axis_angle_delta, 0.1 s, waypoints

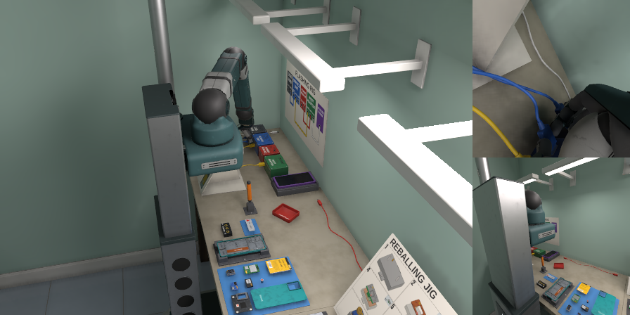R 334 570 29, 34 -10 -93, -5 99 -12, 4, tips 23 34 106, 18 60 107, 7 45 63. Base. Camera -140 -1260 1095, 18 83 -52, 97 -23 -3

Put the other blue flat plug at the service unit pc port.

position: 0.2 0.0 -0.2; rotation: 0.07 0.12 0.99 1.0; gripper: 0.0; thumb: -0.2 2.0 -1.3; index: 0.5 -1.9 -1.3; middle: 0.0 0.0 0.0
base: 0.0 0.0 0.0
